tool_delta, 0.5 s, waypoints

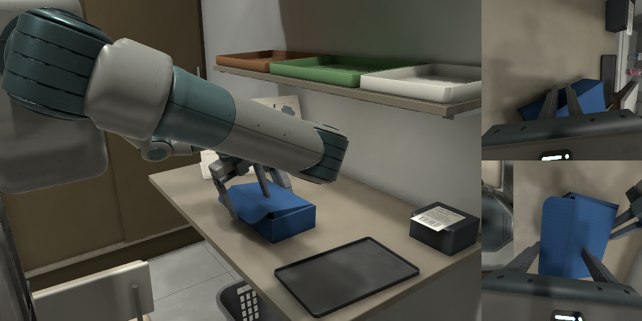R 3 500 976, 27 95 16, 81 -31 50, 105. L 127 548 1089, 33 77 -55, 40 -64 -65, 20. Base. Camera 581, -2 35 94, 100 5 0

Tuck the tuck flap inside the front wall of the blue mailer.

R500542494501500501499 L498501501500500500499 B500500500
